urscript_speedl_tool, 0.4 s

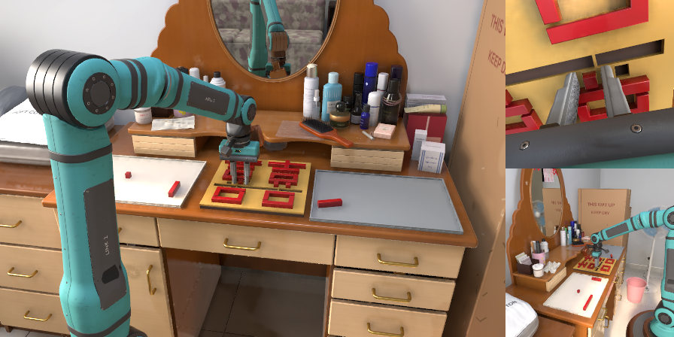R -49 663 1155, 0 100 -1, -98 0 18, 26. Camera 696, -1 48 88, 100 2 0

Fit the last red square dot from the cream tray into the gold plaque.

speedl(in_tool([-0.001, 0.024, -0.053, 0.00, 0.00, 0.00]), a=5)
rq_move(195)
